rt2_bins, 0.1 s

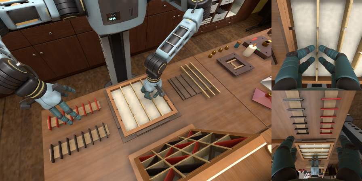R 445 -354 172, 0 30 -95, -100 1 0, 112, tips 19 -66 131, 19 66 131, -19 66 131, -19 -66 131. L 467 5 41, 0 0 -100, 0 -100 0, 9, tips 19 12 130, 19 -13 130, -19 -13 131, -19 13 131. Base. Camera 767 -214 622, -51 22 -83, 42 91 -1

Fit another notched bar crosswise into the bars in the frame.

0 128 128 128 128 128 128 0 128 128 128 128 128 128 128 128 128 128 128 128 128 137 134 128 128 128 226 128 128 128 128 128 128 128 128 128 128 128 128 128 128 128
